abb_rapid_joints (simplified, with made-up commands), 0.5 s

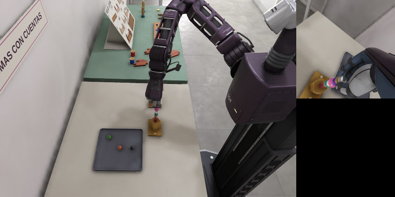R joints 130 43 -136 124 -65 34 165, 395 -84 186, -4 -13 -99, 25 96 -14, 8, tips 13 27 104, 21 48 106, 5 48 105, -8 36 47, -18 35 43. Torso joints 692. Base. Camera 501 466 832, -8 -66 -74, -100 9 3
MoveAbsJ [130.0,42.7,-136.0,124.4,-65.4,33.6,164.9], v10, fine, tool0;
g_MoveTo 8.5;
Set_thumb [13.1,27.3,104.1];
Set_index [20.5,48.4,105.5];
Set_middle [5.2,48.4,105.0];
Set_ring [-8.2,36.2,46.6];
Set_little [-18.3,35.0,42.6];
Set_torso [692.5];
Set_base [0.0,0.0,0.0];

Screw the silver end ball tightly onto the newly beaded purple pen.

MoveAbsJ [126.5,44.0,-131.8,122.2,-61.2,38.0,154.2], v40, fine, tool0;
g_MoveTo 24.6;
Set_thumb [12.9,21.6,104.1];
Set_index [19.7,57.6,105.5];
Set_middle [5.8,57.5,105.0];
Set_ring [-8.2,34.2,51.8];
Set_little [-18.3,34.0,45.7];
Set_base [0.0,0.2,0.0];
